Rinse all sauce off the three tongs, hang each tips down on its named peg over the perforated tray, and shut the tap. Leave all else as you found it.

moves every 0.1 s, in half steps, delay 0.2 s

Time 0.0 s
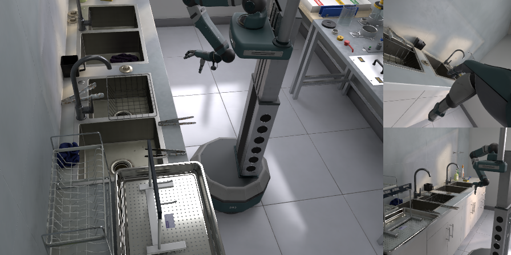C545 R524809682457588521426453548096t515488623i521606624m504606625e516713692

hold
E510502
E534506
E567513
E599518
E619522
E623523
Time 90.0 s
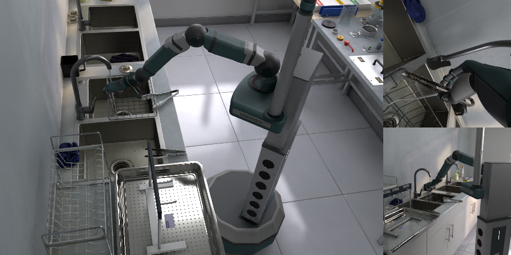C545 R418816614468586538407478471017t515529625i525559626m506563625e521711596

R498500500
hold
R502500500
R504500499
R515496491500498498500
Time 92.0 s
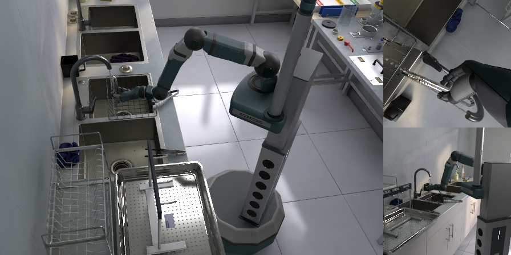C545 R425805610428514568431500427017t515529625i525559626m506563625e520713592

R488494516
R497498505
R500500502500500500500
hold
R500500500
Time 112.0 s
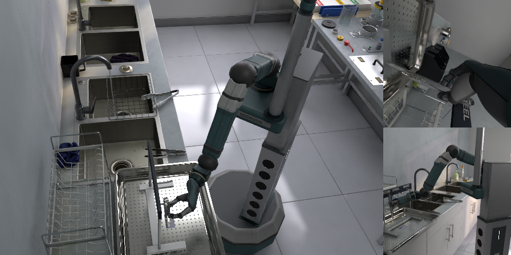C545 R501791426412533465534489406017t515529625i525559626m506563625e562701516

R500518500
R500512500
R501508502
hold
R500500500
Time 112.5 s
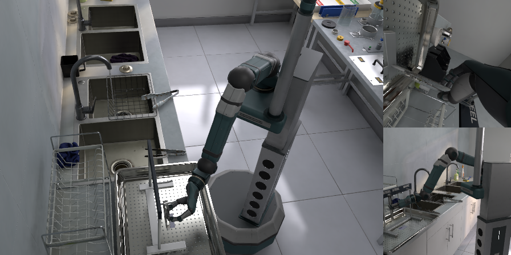C545 R501795426412533464533488407017t515529625i525559626m506563625e561705515

hold
hold
hold
hold
hold
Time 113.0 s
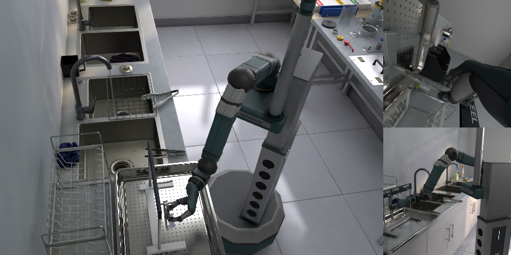C545 R501796426412533464533488407017t515529625i525559626m506563625e561705515

hold
hold
hold
hold
hold
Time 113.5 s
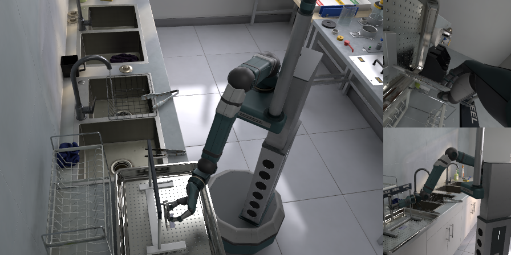C545 R501796426412533464533488407017t515529625i525559626m506563625e561705515

hold
hold
Rt500501500i500499500
Rt499500500i500499500
Rt500498500i500502500m500502500
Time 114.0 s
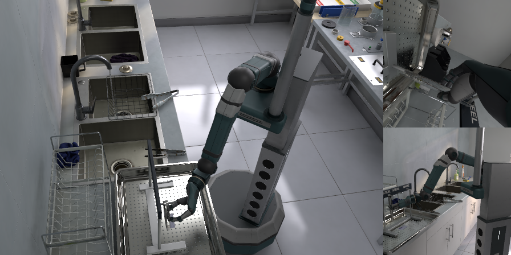C545 R501796426412533464533488407017t515529625i525559626m506563625e561705515

Rt500497500i500504500m500505500
Rt501492499i501512499m500511500
Rt501485498i501520498m500519500
Rt501486498i500519498m500513500
Rt501493499i497511499m500504500
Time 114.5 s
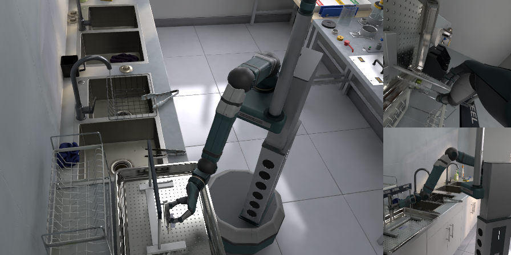C545 R501796426412533464533488407035t514520625i526570626m507572625e561705515

Rt500501500i498500500
Ri499496501
R508500502t500503501
R521500505500498500500
R535498509500496500500i500499500
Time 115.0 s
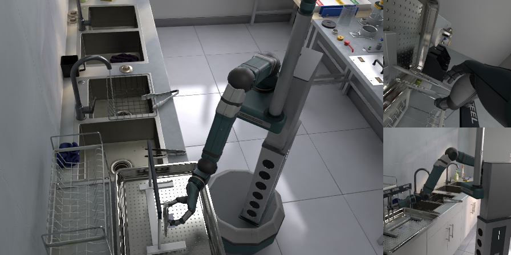C545 R501796426412533464534488407052t515513624i524581625m507580625e561705515

R545498511500494500500
R547500518500494500500
R545498527500496500500
R532496555501500496500
R509492589502508490500
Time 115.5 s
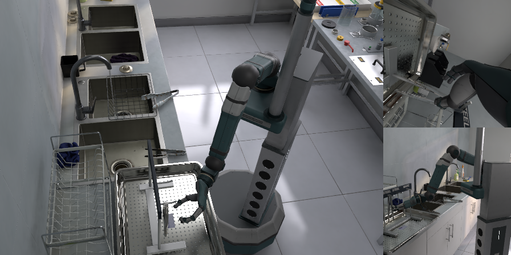C545 R511795428414533461537488408051t515514625i524579625m507580625e565701514

R493492614503512488500
R488490623501516488500
R490490623501516486500
R495492622502518484500
R488492623499522477500
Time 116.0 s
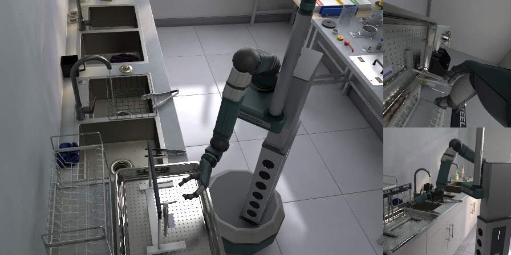C545 R514794456414541469528486405051t515514625i524579625m507580625e564690522

R478494622495530468500
R464498613491536463500
R451502599486540457500
R443504583482544454500
R436506567480544454500
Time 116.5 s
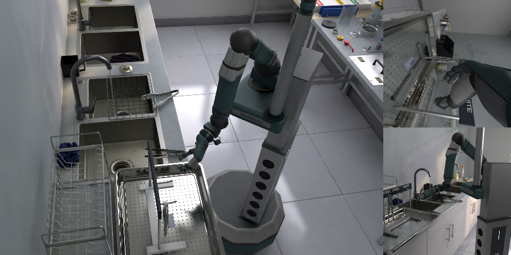C545 R510793487424563487498478403051t515514625i524579625m507580625e561678536

R435508556478544455500
R435508554478546457500
R437510555477546461500
R439510557476546463500
R443510558476548463500
